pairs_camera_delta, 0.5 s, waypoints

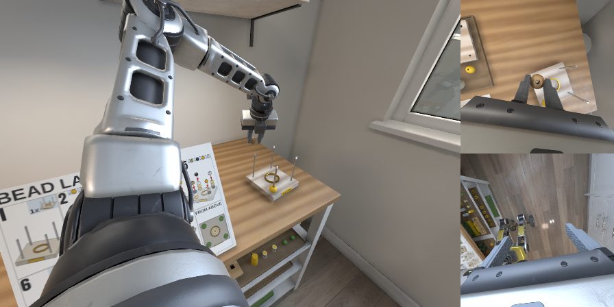R 399 153 -230, 0 87 49, 47 44 -77, 110. L 90 -52 621, -3 59 80, 100 -2 5, 27. Base. Head 62 30. Camera 465, 0 -87 -50

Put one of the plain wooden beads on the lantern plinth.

R: position x=+0 y=+0 z=+0 | L: position x=+7 y=+91 z=+49 rotation rx=+0.2 ry=+0.9 rz=+0.2 grip=-15 | head pan=-0.1 tilt=+0.0
